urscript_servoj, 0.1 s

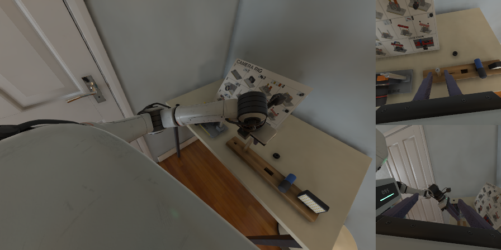R joints 32 40 1 101 -54 85 -29, 434 -165 1195, 2 100 -7, 94 -5 -34, 128. L joints 54 19 -57 107 -144 95 48, 531 34 948, 49 -15 -86, -29 -96 0, 38. Torso joints 393. Base. Head 38 48. Camera 132 49 1361, 53 41 -74, 62 -79 0
servoj([0.5600, 0.7059, 0.0180, 1.7599, -0.9400, 1.4897, -0.4981]) # right
rq_move(0) # right
servoj([0.9449, 0.3375, -1.0032, 1.8685, -2.5216, 1.6622, 0.8342]) # left
rq_move(179) # left
set_torso([0.393])
set_base([0.000, 0.000, 0.0000])
set_head([0.6645, 0.8360])

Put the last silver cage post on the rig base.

servoj([0.9393, 0.3353, -1.0081, 1.8579, -2.5303, 1.6513, 0.8349]) # left
set_base([0.000, 0.000, -0.0003])
